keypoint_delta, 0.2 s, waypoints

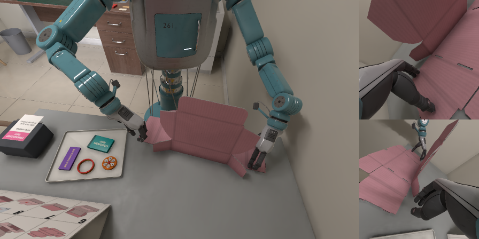R -131 513 343, 0 100 1, 91 0 -42, 16, tips 15 32 124, 21 62 126, 4 63 125. L 324 576 307, 0 100 -2, 45 1 89, 88, tips 15 3 125, 21 -101 126, 3 -99 126. Base. Camera 1333, 4 77 63, 100 -5 0

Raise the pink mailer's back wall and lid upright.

R520493547475500515524500485t500483500i500516500m500516500 L485474515486503494509497494t501498501i500500500m500504501 B500500500
